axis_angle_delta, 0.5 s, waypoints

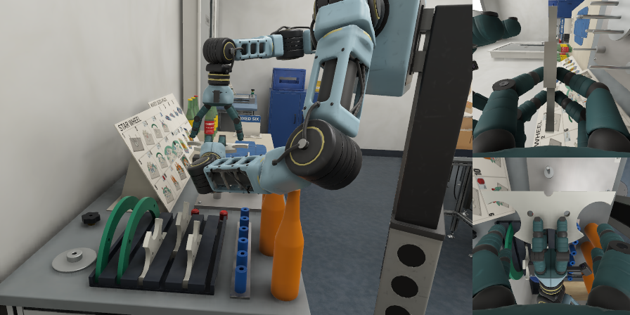R 414 123 226, 0 1 -100, -89 -45 0, 112, tips 19 -66 131, 19 66 131, -19 66 131, -19 -66 131. L 421 113 181, 45 -89 2, 1 -2 -100, 3, tips 19 10 129, 19 -10 130, -19 -10 130, -19 10 130. Base. Camera -78 879 426, 47 -83 -29, -86 -50 4

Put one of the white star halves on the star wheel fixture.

right position: 0.2 0.2 -3.8; rotation: 0.46 0.68 -0.58 0.9; gripper: 9.0; thumb: 0.0 1.5 0.0; index: 0.0 -1.4 0.0; middle: 0.0 -1.4 0.0; ring: 0.0 1.4 0.0
left position: 0.0 0.0 0.0; gripper: 0.0; thumb: 0.0 -2.2 -1.3; index: 0.0 3.6 -2.6; middle: 0.0 3.7 -2.6; ring: 0.0 -3.6 -2.6
base: 0.0 0.0 0.0
